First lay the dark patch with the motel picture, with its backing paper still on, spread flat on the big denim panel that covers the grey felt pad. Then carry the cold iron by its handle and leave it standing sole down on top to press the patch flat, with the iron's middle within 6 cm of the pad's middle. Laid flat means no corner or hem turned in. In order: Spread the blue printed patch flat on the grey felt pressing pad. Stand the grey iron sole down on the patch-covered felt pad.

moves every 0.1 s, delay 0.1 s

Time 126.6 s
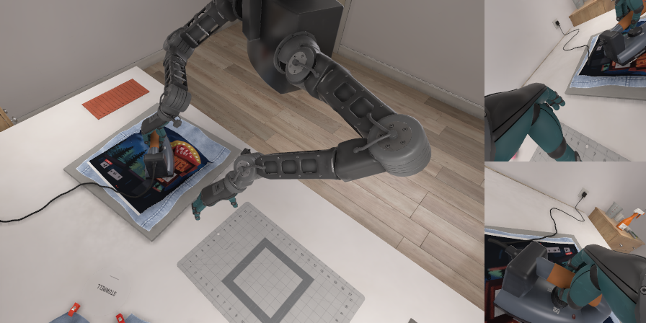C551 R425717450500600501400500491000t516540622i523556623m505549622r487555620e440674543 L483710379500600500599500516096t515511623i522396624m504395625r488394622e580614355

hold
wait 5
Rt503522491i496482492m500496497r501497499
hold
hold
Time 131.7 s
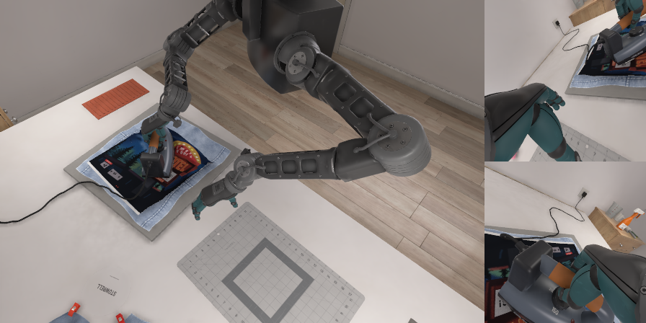C551 R425717450500600501400500491000t515540622i517557623m504548620r488552620e440674543 L483710379500600500599500516096t515511623i522396624m504395625r488394622e580614355

Rt499520491
hold
Rt500520492i499484494r500498499
hold
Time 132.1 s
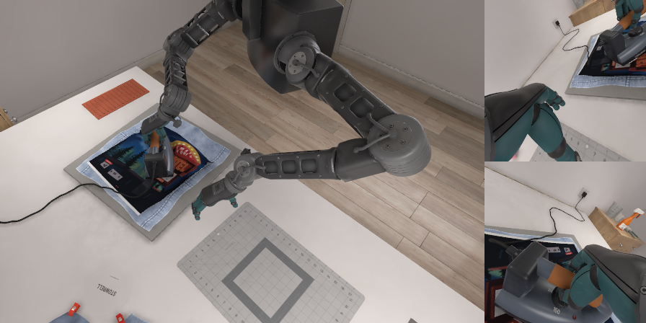C551 R425717450500600501400500491000t514539622i522555622m504548620r488554621e440674543 L483710379500600500599500516096t515511623i522396624m504395625r488394622e580615355

hold
hold
Rt502521492
hold
Rm501497499
hold
hold
Rt502521491m500496497
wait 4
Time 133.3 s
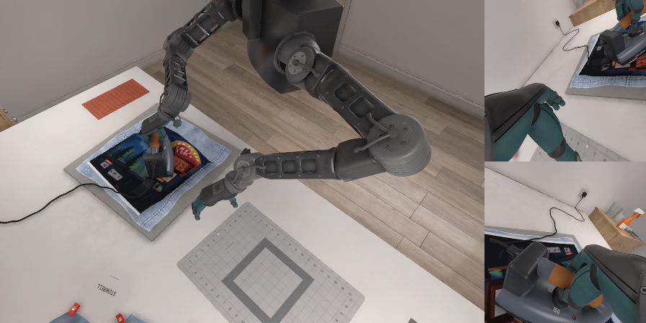C551 R425717450500600501400500491000t514540622i521556624m504548620r488554621e440674543 L483710379500600500599500516096t515511623i522396624m504395625r488394622e580615355

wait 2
R500498500t503521492i499483492
R500499500
R500501500
R499502499i497485494m501497498
R500503499
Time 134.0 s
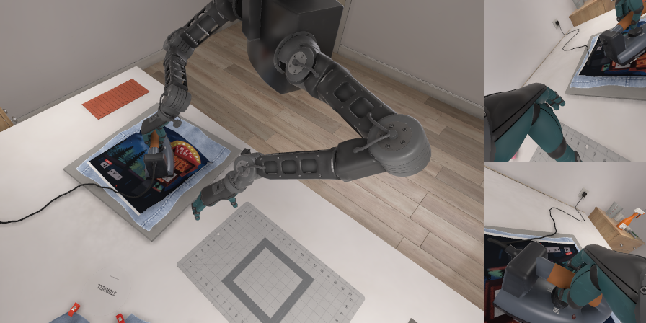C551 R425717450500600501400500491000t515539622i523555623m504548620r488554620e440674543 L483710379500600500599500516096t515511623i522396624m504395625r488394622e580614355

R500496500
hold
R500497500i499483493
hold
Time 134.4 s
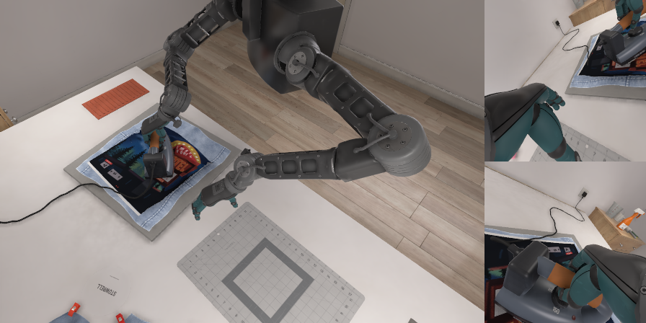C551 R425717450500600501400500490000t515540622i521556623m505548620r488553620e440674543 L484710379500600500599500516096t515511623i522396624m504395625r488394622e580615355

hold
hold
hold
Ri500482492
hold
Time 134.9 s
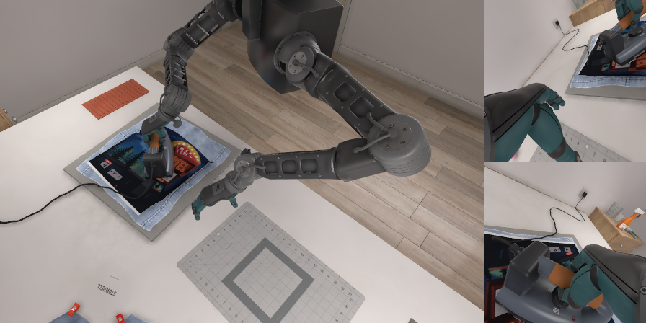C551 R425717450500600501400500490000t515540622i519556623m505548620r488553620e440674543 L483710379500600500599500516096t515511623i522396624m504395625r488394622e580614355

hold
Ri503480491m500497499
hold
Ri502481492r500499500
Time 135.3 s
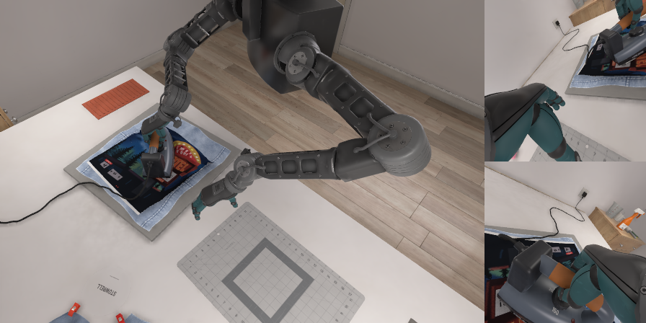C551 R425717450500600501400500491000t516540622i521556623m505548620r488552620e440674543 L483710379500600500599500516096t515511623i522396624m504395625r488394622e580614355

Rt501521491i497486495m500498499
Ri498486494r501495498
Rt503521491i502481492
L500500499
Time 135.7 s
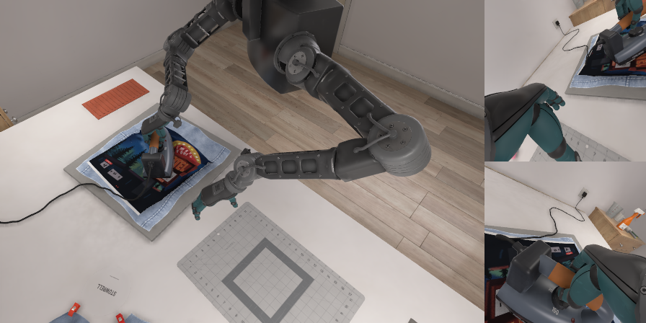C551 R425717450500600501400500491000t515540622i519557624m504548620r488552620e440674543 L483710379500600500599500516096t515511623i522396624m504395625r488394622e580614355

Ri499484493
Rt500522491i494490496
hold
Ri496488495
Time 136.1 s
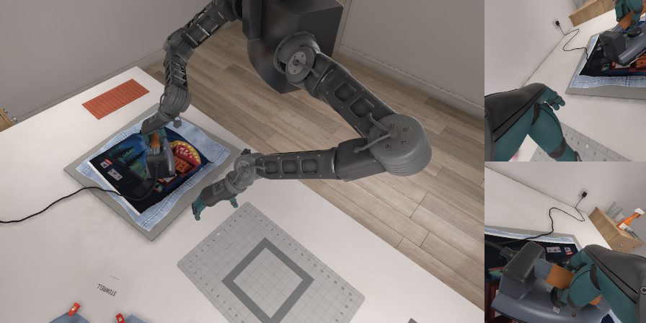C551 R425717450500600501400500491000t516539622i524554623m504548620r488554621e440674543 L484710379500600500599500516096t515511623i522396624m504395625r488394622e580614355

Rt502520492i498484493
hold
hold
hold
Rr500495498
hold
hold
hold
Rr501494497
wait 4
R499498500
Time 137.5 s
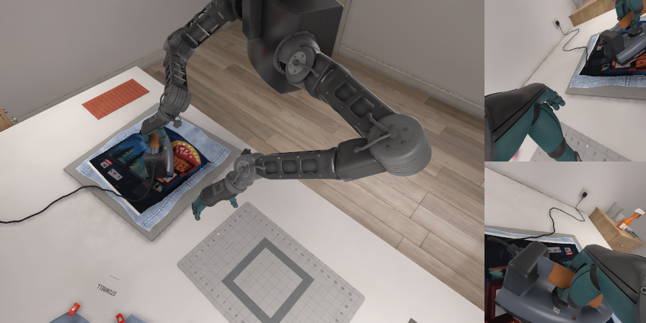C551 R425717450500600501400500490000t515540622i521556623m504548620r488552620e440674543 L484710379500600500599500516096t515511623i522396624m504395625r488394622e580614355

R499499500
hold
R500503500t501515494i500488495m500499500r501496498
Rt500505499i500496499r500499499
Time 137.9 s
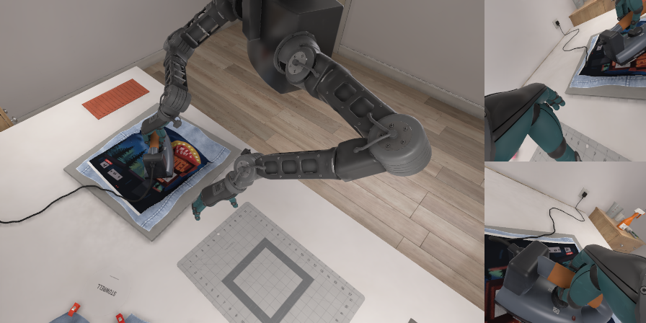C551 R425717450500600501400500490000t516540622i521556623m504548620r488551619e440674543 L484710379500600500599500516096t515511623i522396624m504395625r488394622e580614355

Rt500499500i500501500m500501500r500501500
Rt500497500i499504500m500504500r500504501
Rt500496500i500505500m500506500r500505500
Rt500480501i500519501m500519503r500520501
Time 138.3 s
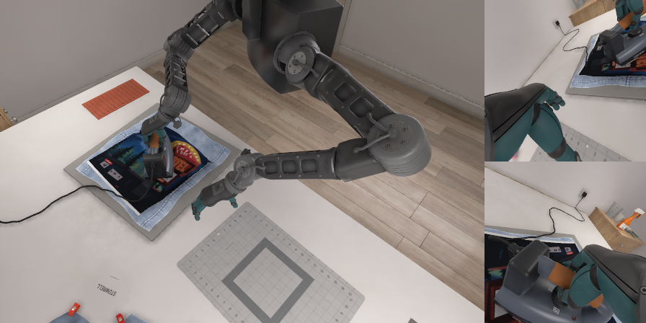C551 R425718450500600501400500490001t515538623i521558623m504549620r488553619e440674543 L483710379500600500599500516096t515511623i522396624m504395625r488394622e580614355

Ri500518502m500518504r500518502
Rt500485501i500513501m500519503
Rm500512502r500509501
Rm500508501
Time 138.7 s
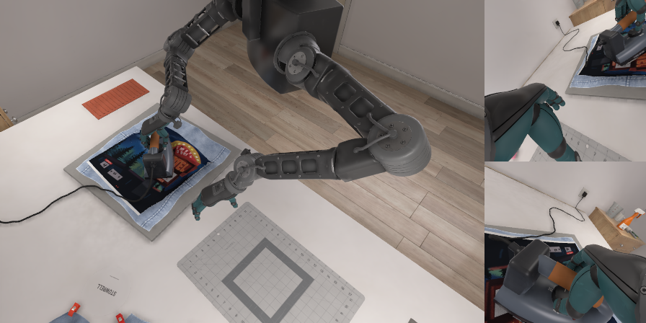C551 R425718450500600501400500490038t515519624i521576625m504569624r488572621e440674543 L483710379500600500599500516096t515511623i522396624m504395625r488394622e580614355

Rt500499501
hold
R500499500t500494500i500505500m500506500r500506500
R500490500t500488500i500512501m500512501r500513500
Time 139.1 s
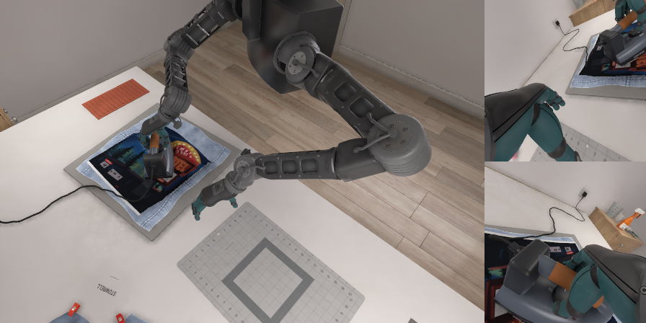C551 R425718450500600501400500490047t515516625i521578625m504578625r488578622e440674543 L483710379500600500599500516096t515511623i522396624m504395625r488394622e580614355

R500479500m500511500
R500468500i500507500
R501460501e491488496
R506456507m500501500e490487499
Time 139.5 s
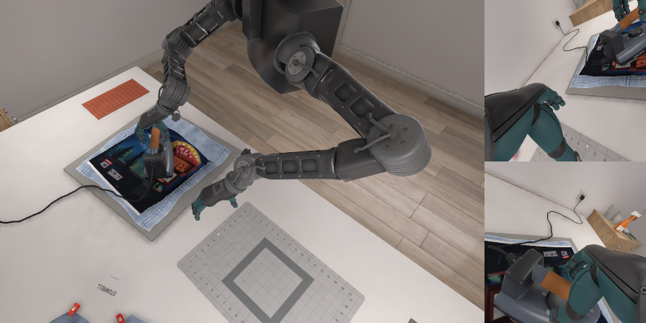C551 R425708450500600501400500491068t515505625i521589626m504589625r488590622e439673542 L484710379500600500599500516096t515511623i522396624m504395625r488394622e580614355

R511455513t500499500e491488502
R516459519e493489505
R518462521e483472508
R518465521e473450511
